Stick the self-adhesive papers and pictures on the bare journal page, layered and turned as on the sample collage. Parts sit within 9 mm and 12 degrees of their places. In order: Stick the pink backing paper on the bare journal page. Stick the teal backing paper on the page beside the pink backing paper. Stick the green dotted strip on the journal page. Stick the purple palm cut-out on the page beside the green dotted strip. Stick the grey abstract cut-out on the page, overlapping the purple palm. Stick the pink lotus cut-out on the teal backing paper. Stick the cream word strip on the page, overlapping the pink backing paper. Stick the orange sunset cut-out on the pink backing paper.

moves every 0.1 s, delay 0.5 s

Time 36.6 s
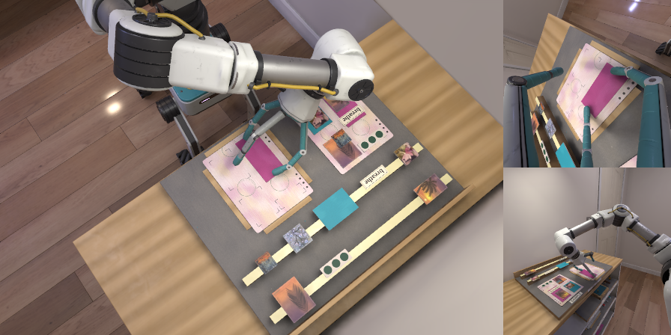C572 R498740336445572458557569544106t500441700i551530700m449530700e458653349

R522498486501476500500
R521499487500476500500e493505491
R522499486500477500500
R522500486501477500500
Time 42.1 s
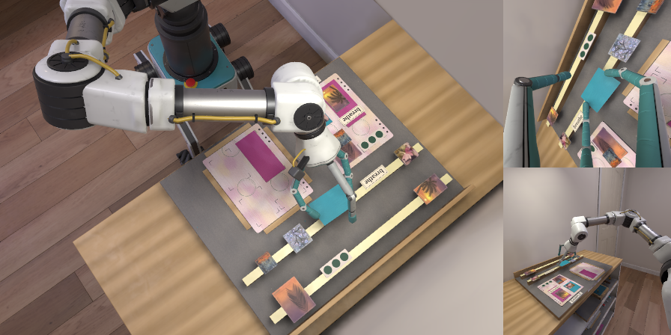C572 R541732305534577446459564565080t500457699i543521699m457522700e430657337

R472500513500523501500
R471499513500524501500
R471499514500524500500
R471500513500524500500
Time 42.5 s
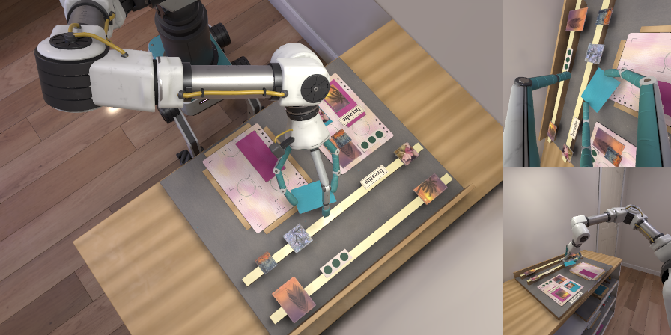C572 R530732309518576438480565573080t500457699i543521699m457522700e432651341

R471500513500523500500e507497505
R471499513500523500500
R471499513500523501500
R471500512500524501500
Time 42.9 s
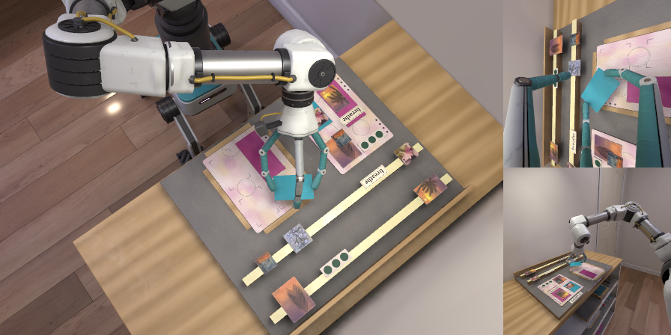C572 R518732314499576435501565576080t500457699i543521699m457522700e436648344

R471500512500524500500
R471500512500524500500
R471499511500523500500
R471500511500523500500
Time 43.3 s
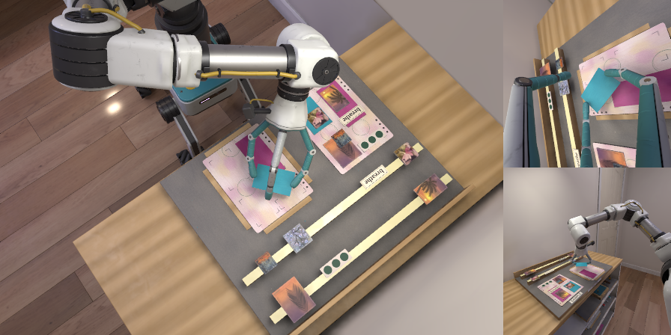C572 R506733319481576438523565573080t500457699i543521699m457522700e438646346

R472503511500522501500
R475508510500520501500
R483513507500514500500
R491516504500508500500e502508494
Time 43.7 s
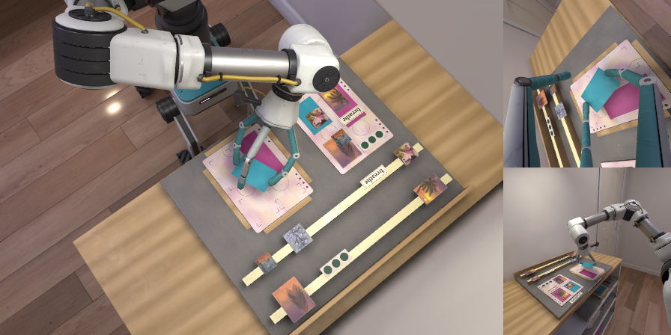C572 R495733323464576446543565563080t500457699i543521699m457522700e439646346

R496512502
R499506502
hold
hold
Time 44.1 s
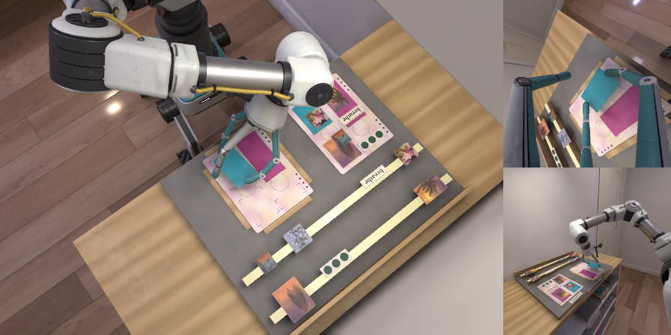C572 R484734328451576458558565549080t500457699i543521699m457522700e437647345

hold
hold
hold
hold
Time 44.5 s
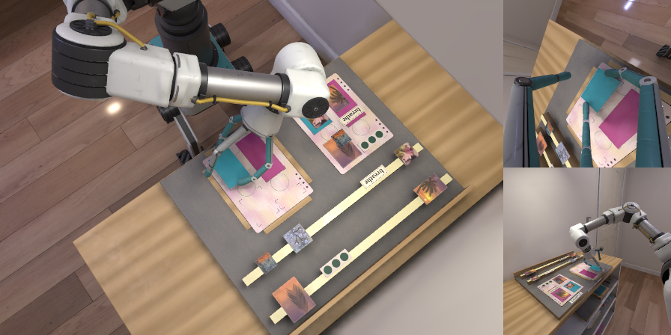C572 R481739329448576461562565545080t500457699i543521699m457522700e438649343

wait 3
R500503501
R500507502500501500500
R500509502
R500507501
Rt500497501i496501500m504501500
R499500500t500492501i502504500m499504500
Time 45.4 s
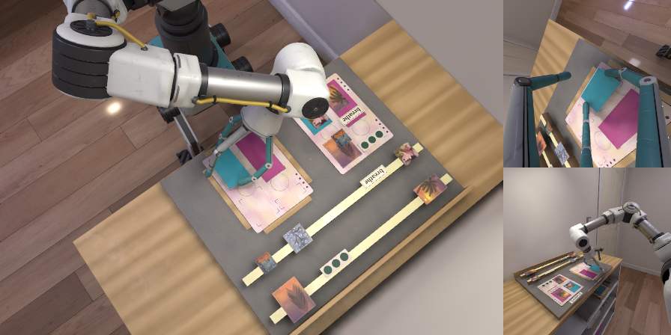C572 R481739329448576461561565545080t500457699i543521699m457522700e438649343

R499498500t500488501i506506501m495506500
R498498500i506506500m494506500
Ri506506500m494506500
R499498500i506506500m495505500
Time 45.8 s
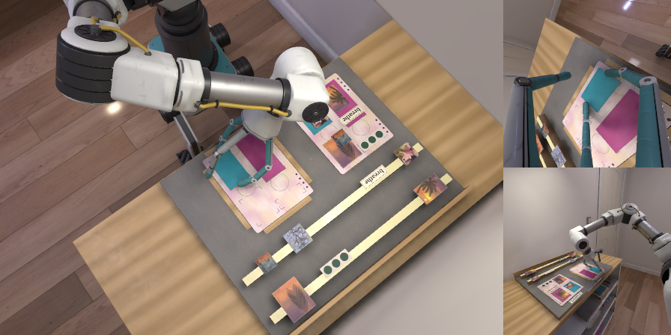C572 R481742329448576462562565545080t500456699i543521699m457522700e439650343

Rm495505500
Ri505505500
Ri504505500m496504500
hold
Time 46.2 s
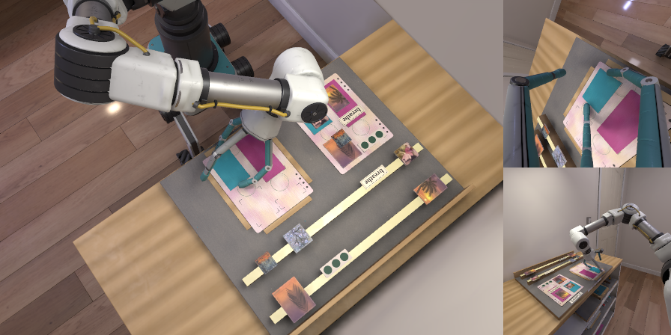C572 R481742329448576462562565545094t500444700i546525699m454526699e438650342

hold
R500497502m498503500
R501494502t500502499i499501500m501500500
R502494503t500508500i492496500m508496500
R502496503t500512500i490493500m510493500
R502499503t500505500i490493500m510493500
Rt500505500i496497500m504497500
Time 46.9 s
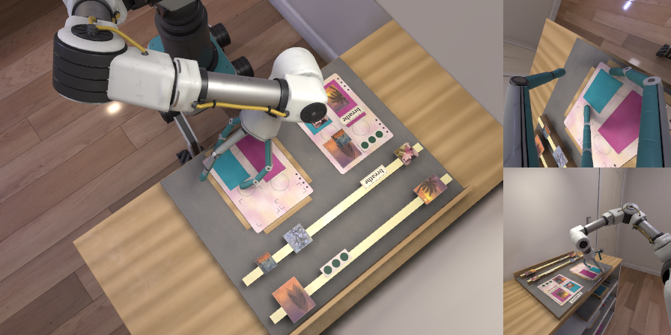C572 R481741328448576462562565545101t500444700i549528699m450528699e438650342

R502500502t500502500
R502501502t500509499i492496499m508496499
R502502502t500501500i498499500m502499500
R501504502
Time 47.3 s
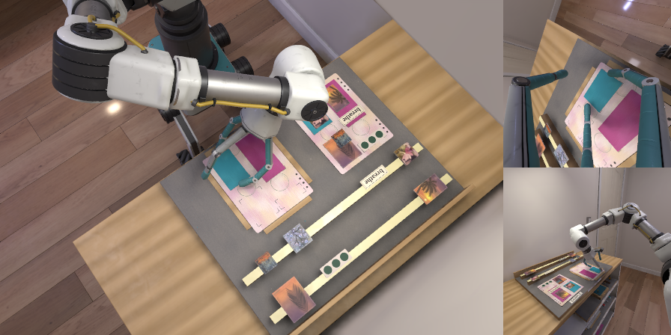C572 R481740329448576462562565545087t500452700i544526699m456526699e438650343

R501506502
R500507502
R500505502i501501500
R500504501
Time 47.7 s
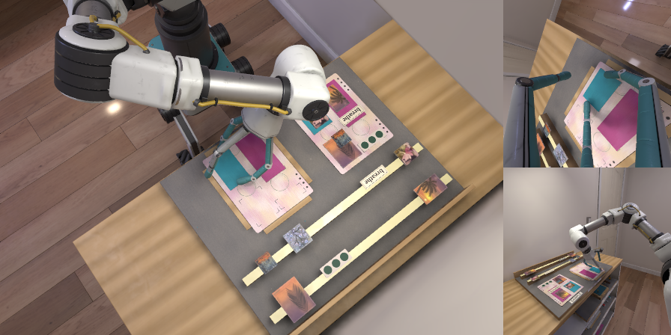C572 R481741329448576462562565545074t500458699i538522699m462522699e438650343

Ri502504501m499504501
Ri502506501
Rm499506501
Ri502508501m499507501
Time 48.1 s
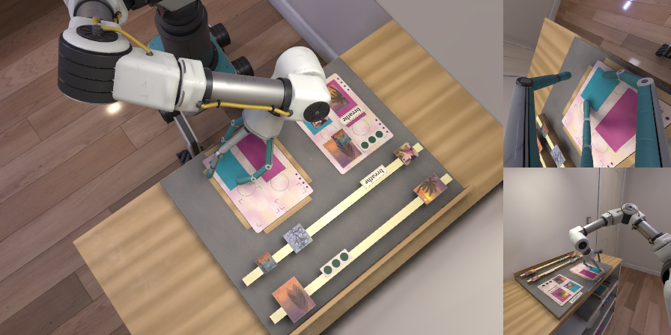C572 R482742329448576462562565545072t500457700i537519699m463520699e439651342

Ri503508502
R499501500i503509502m499508501
R499491500i503510502m498509502
R500480500t500498500i505511501m497510501
R504468498500497500500t500494500i509511501m493510501
R509461495500493500500i505502500m495502500
R516470488500487500500i501497499m497497499
